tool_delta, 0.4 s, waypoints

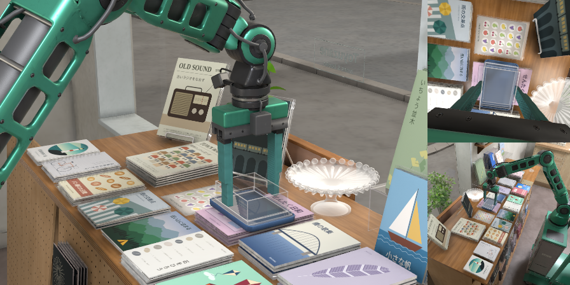R 58 488 1197, 0 100 0, 88 0 48, 86. Camera 546, -1 31 95, 100 2 0

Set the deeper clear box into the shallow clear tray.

R500499505500500500523
